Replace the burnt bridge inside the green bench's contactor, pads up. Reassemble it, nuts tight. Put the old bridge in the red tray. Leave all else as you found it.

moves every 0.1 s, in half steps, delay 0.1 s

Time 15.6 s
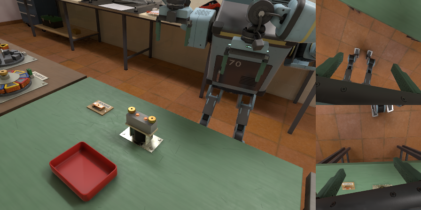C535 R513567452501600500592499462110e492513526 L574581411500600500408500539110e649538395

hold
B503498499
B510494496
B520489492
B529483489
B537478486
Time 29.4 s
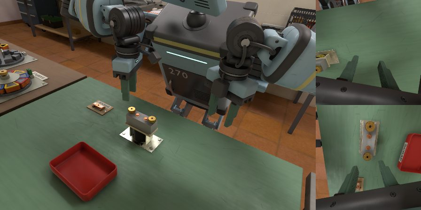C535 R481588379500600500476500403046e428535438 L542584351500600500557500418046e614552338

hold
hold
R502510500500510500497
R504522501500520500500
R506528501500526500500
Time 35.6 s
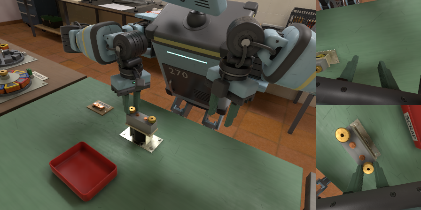C535 R482602380500600498419499441024e424561432 L542584351500600500557500418046e614552338

R498502500500546502500
R500500500500586500500e500488502
R502498500498604498500
R502498500498608498500
R500500500500608498500e500490502
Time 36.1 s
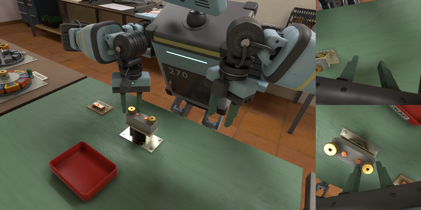C535 R482603380500600498400500501035e424560432 L542584351500600500557500418046e614552338

R498500500500608498500
R500500500500608498500
R500500500498610498500e502488500
R500500498498608500500
R500500500500606498500
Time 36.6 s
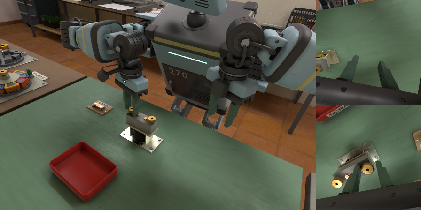C535 R482603380499600498449502586035e424557433 L542584351500600500557500418046e614552338

R500500500500608498500e502486502
R500500500500608498500
R500498500498608498500
R500500500498608498500e501482504
R500500500500608498500
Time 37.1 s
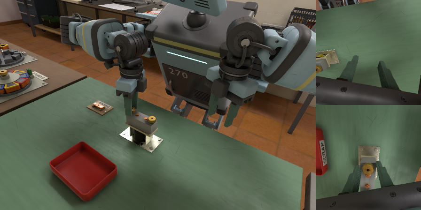C535 R482603380499600498548502588035e424553434 L542584351500600500557500418046e614552338

R500500500500608498500
R500500500498608498500
R500500500498608498500e501484504
R500500500501608496500
R500498500501610496500
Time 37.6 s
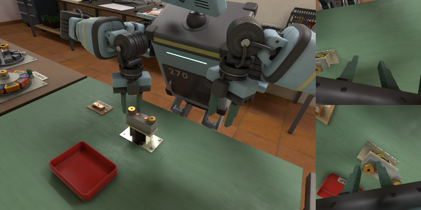C535 R482603380499600498600501505035e425549435 L542584351500600500557500418046e614552338

R500500500500608498500e501484504
R500500500498608498500
R500500500498608498500e505476505
R500500500500608498500
R500498500500610498500
